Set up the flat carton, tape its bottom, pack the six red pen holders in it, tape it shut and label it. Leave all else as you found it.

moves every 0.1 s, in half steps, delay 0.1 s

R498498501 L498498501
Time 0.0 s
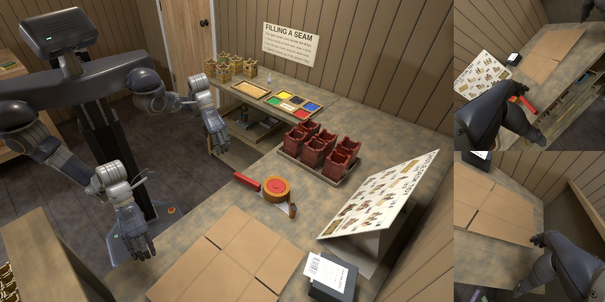C543 R429687354500600500549500413096t515488623i521606624m504606625r487607622l472604602e372690411 L481666443500600500451500587096t515512623i521394624m504394625r487393622l472396602e460671518

Lt507496501i500497499m500499500
Lt537473501i501491496m500491499r500496499
R496500501 Lt558443487i503475486m500478495r498487495l497496497
L496498501t551418467i505469479m500461483r496472485l494491493
Lt512411453i505470475m500464479r496469480l490484486
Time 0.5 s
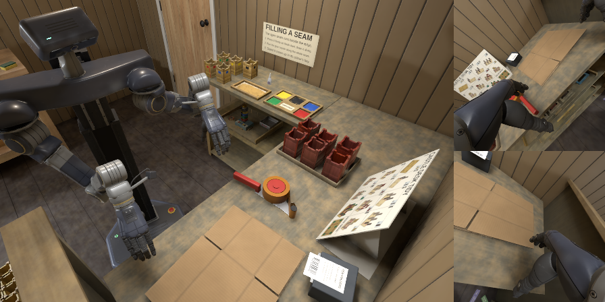C543 R428687354500600500549500413096t515488623i521606624m504606625r487607622l472604602e372690411 L481666443500600500451500587083t563477620i523379617m504378623r487385619l471395602e460671518

Lt487436462r497478484l491484485
Li501494493m500491491r498488489l493487486
Li500497496m501496496l497494493
Lt492496499l498496495
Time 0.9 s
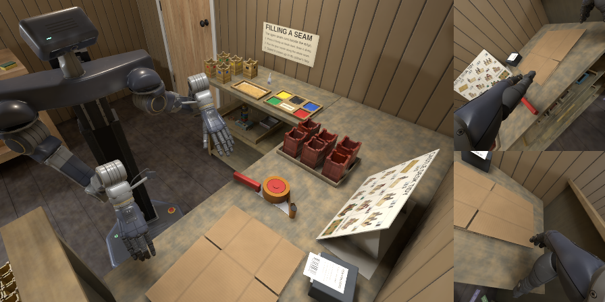C543 R428687354500600500549500413096t515488623i521606624m504606625r487607622l472604602e372690411 L481666443500600500451500587031t562400576i526359601m504348603r483357599l461380589e460671518

Rt507504501i500503499m500501500 Ll499498497
Rt537527501i501509496m500509499r500504499
Rt558557487i503525486m500522495r499513495l497504497 Lt499499499l499498497
Rt552582467i505531479m500539482r497528485l494509493
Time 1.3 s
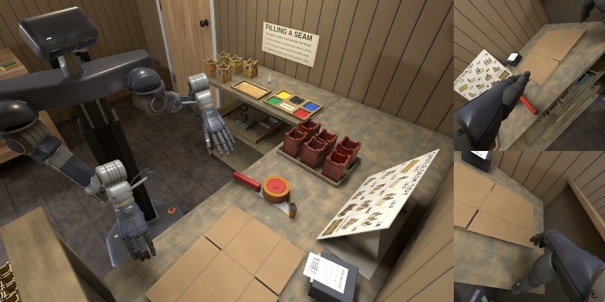C543 R428687354500600500549500413095t537501625i522610622m504611625r487609621l472604602e372690411 L481666443500600500451500587029t555397576i526359601m505346602r482355598l461379588e460671518

Rt512589453i505530475m500536479r495531480l490516486
Rt487564463l491516485
Ri501506493m501510491r498511489l493513486
Rt486511494i500503496r499505495l497506493
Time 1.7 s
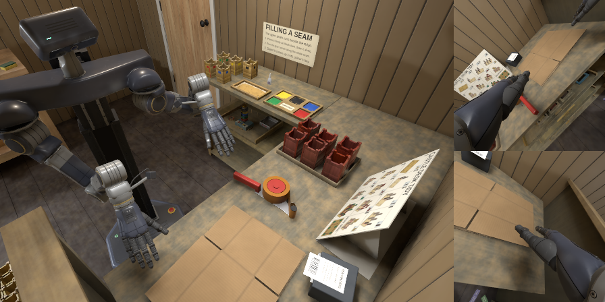C543 R428687354500600500549500413035t567596578i526641600m504651604r483641602l463618591e372690411 L481666443500600500451500587029t556396575i526359601m505346602r482355598l460379588e460671518

Rt492505498r500503497l498504495
R498496501t495503499l499502497 L498496501
R498486501e500488500 L498488501e500490500
R497476500t499501499l499502497e500476500 L496476501e497478500
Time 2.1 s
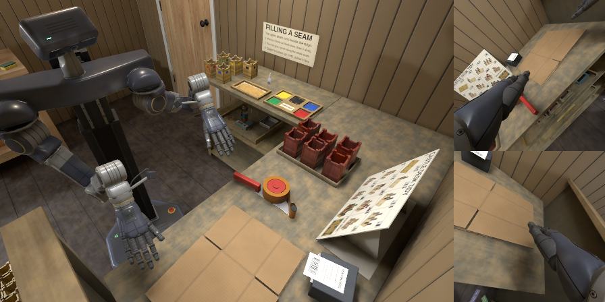C543 R429686354500600500549500413029t557603575i526641601m505653602r482645598l461621588e373689411 L481666443500600500451500587029t556396575i526359601m505346602r482355598l460379588e460670518

R497466500e498464501 L496466501e497468500
R497456502t501500499e500458500 L496456501e502458499
R497448502t499500500e506454498 L498446501e508448501
R497450500e506456498 L498448501e508450501
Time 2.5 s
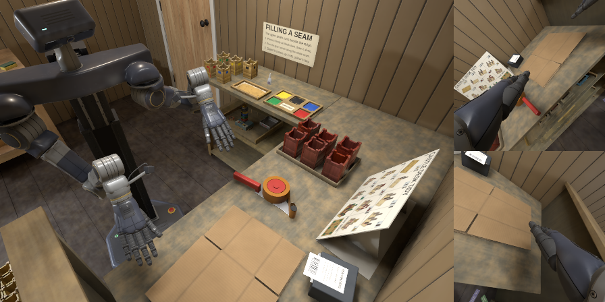C543 R428678354500600500549500413028t556604574i526641601m505653602r482645598l460621588e373680410 L481657443500600500451500587029t556396575i526359601m505346602r482355598l460379588e461660518

R497456500t499500500e502458499 L498456501e503458500
R498458501e500460500 L497460500e499462498
R498458501e500460500 L496458501e500460500
R497458502e500460500 L496456501e500458500
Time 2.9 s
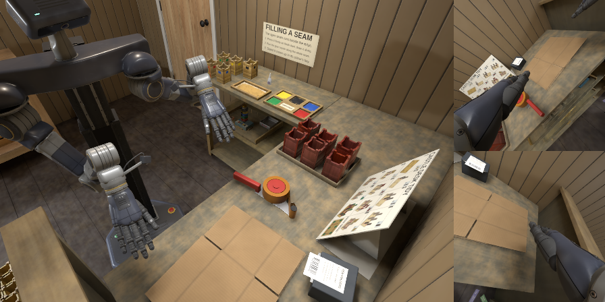C543 R429668354500600500549500413028t555604574i526641601m505653602r482645598l460621588e373671410 L481647443500600500451500587029t556396575i526359601m505346602r482355598l460379588e461651518

R496458501e500458500 L497456502e500458500
R497458500e500458500 L498456501e500458500
R498458501e500458500 L497458500e500460500
R498458501e500458500 L496458501e500460500
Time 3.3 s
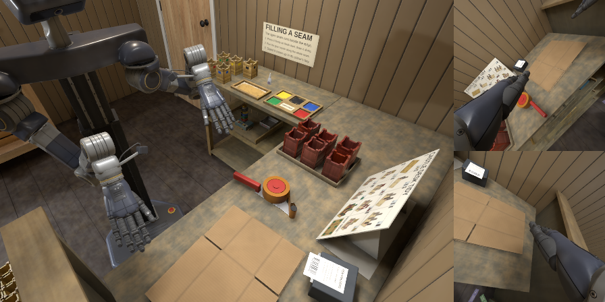C543 R429659354500600500549500413028t555604574i526641601m505653602r482645598l460621587e373662410 L481638443500600500451500587029t556396575i526359601m505346602r482355598l460379588e461641518

R496458501e500460500 L496458501e499462498
R496458501e500458500 L497458502e500460500
R496458501e500460500 L498458501e500460500
R498460501e500460500 L497460500e497462500
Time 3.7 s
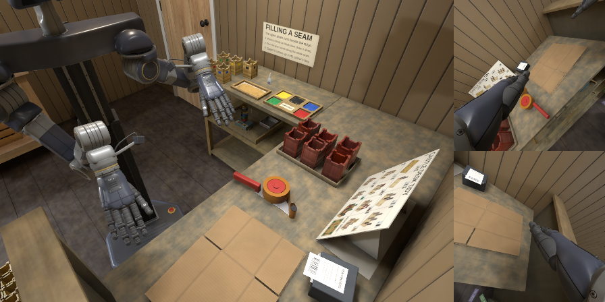C543 R428650354500600500549500413028t555604574i526641601m505653602r482645598l460621587e373653410 L481629443500600500451500587029t556396575i526359601m505346602r482355598l460379588e461632518

R498458501e500458500 L496458501e499460498
R498462501e498460501 L496460501e497462500
R496468501l500502497e494464502 L497468502e492470499
R496480501e494476502 L497480502e490482497
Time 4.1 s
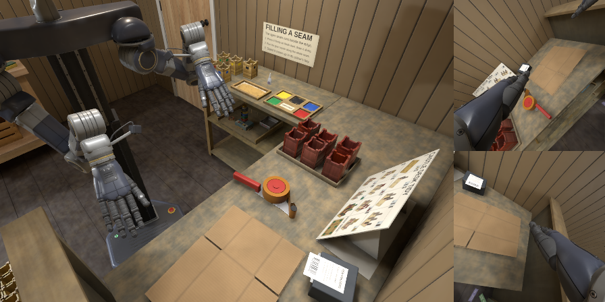C543 R429641354500600500549500413028t555604574i526641601m505653602r482645598l460621587e373644410 L481620443500600500451500587029t556396575i526359601m505346602r482355598l460379588e460624518

Le496492498
hold
hold
hold
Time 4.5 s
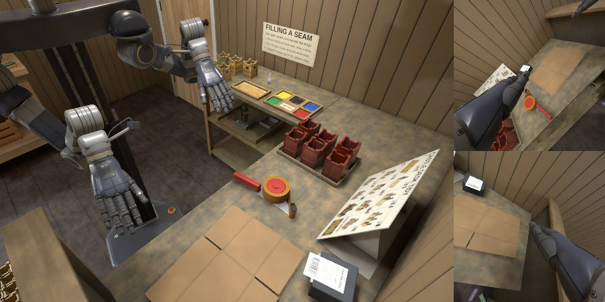C543 R429640354500600500549500413028t555604574i526641600m505653602r482645598l461621588e372643411 L481619443500600500451500587029t556396575i526359601m505346602r482355598l460379588e460624518

hold
hold
B502506500
B505516499
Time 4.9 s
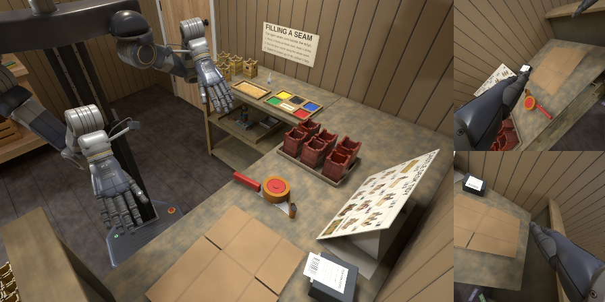C543 R429640354500600500549500413028t555604574i526641600m505653602r482645598l461621588e373643411 L481619443500600500451500587029t556396575i526359601m505346602r482355598l460379588e460624518

B508527499
B511537499
B513545499
B515550498
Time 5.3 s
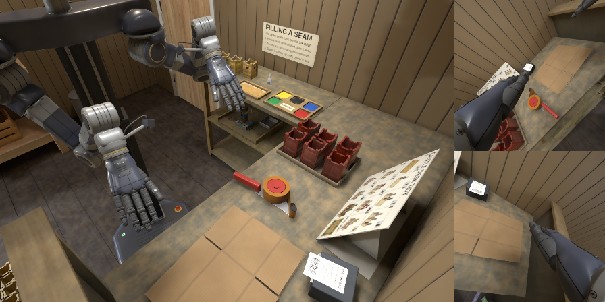C543 R444640357500600500548500412028t555604574i526641600m505653602r482645598l461621587e388643414 L497619446500600500452500588029t556396575i526359601m505346602r482355598l460379588e476624521

B516553498
B516554498
B515552498
B514547498
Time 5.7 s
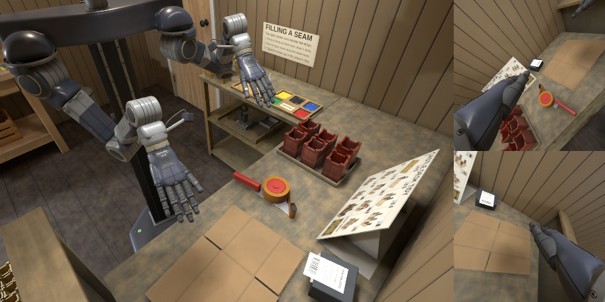C543 R468640362500600500548500412028t555604574i526641600m505653602r482645598l460621587e412643419 L522619450499600500452500588029t556396575i526359601m505346602r482355598l460379588e500624526

B512541499
B510533499
B507523499
B503512500
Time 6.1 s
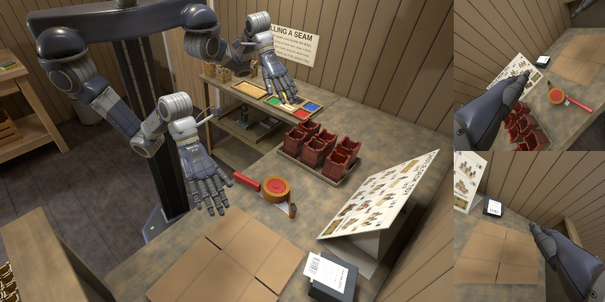C543 R483640365499600500547500412028t555604574i526641600m505653602r482645598l460621587e427643422 L537619453499600500453500588029t555396575i526359601m505346602r482355598l460379588e516623529

hold
hold
hold
hold
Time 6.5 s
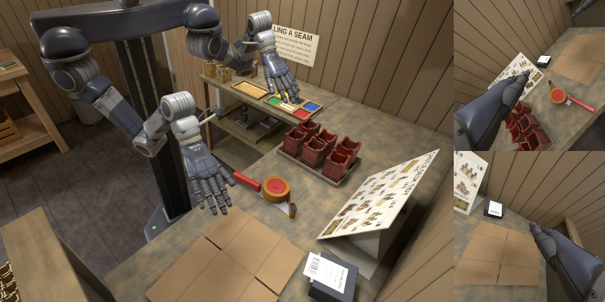C543 R482639365500600500547500412028t555604574i526641600m505653602r482645598l460622587e428643423 L536619454500600500453500588029t555396575i526359601m505346602r482355598l460379588e517623529

hold
hold
L498498501
hold
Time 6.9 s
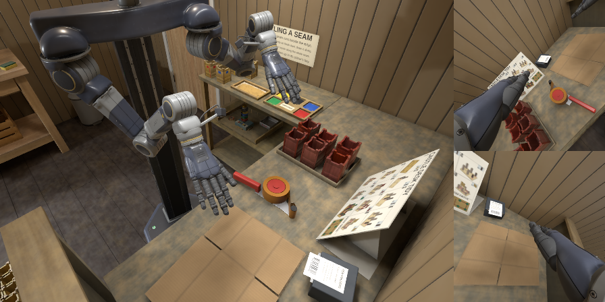C543 R484640366500600500548500412028t555604574i526641600m505653602r482645598l460622587e428643423 L538619454499600500452500588029t555396575i526359601m505346602r482355598l460379588e517624529

hold
hold
hold
L498502501500498503500
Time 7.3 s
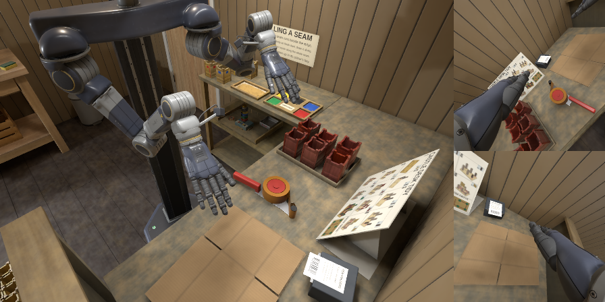C543 R483640366500600500548500412028t555604574i526641600m505653602r482645598l460622587e428643423 L537619454500600500452500588029t555396575i526359601m505346602r482355598l460379588e517623529

L497508502499496506500
L493514505500496507500
L492520506500494510500e482510505
L489526505500490514500e477512506
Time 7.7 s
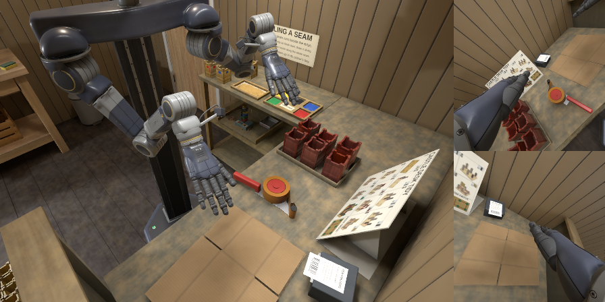C543 R484640366500600500548500412028t555604574i526641600m505653602r482645598l460622587e428643423 L537622454494600500450497586029t555396575i526359601m505346602r482355598l460379588e514625529

L487532506500488517500e473516504
L486536505499488520500e468520503
L482542503499486523500e464522501
L477546502498484526500e460524499
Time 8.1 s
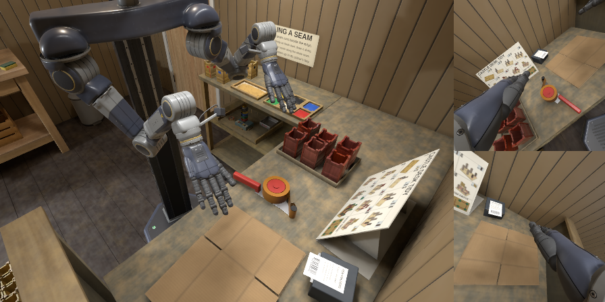C543 R484639366500600500548500412028t555604574i526641600m505653602r482645598l460622586e428643423 L533630455478598498442489581029t555396575i526359601m505346602r482355598l460379588e507630530

L473548499498482528500e456526497
L468548496498482528500e454528493
L464550491497482531500e452530490
L460550484496482532500e449530487
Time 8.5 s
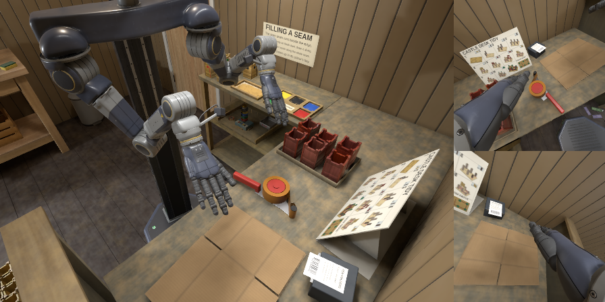C543 R483640366500600500548500412028t555604574i526641600m505653602r482645598l460622586e428643423 L526641453457590492436476573029t555396575i526359601m505346602r482355598l460379588e497636528

L455548478496482532500e447530481
L451546471494482533500e447532473
L448542463492484535500i501497496e448532468
L447534456492484535500e452530463
